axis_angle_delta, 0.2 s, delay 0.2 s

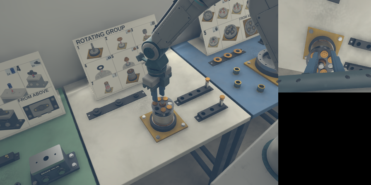R 526 89 134, 0 -1 -100, 15 -99 1, 31. Camera 51 473 746, 61 -38 -69, -60 -79 -10

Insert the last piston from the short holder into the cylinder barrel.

position: -3.3 -5.5 2.9; rotation: 0.03 -0.01 1.00 6.8
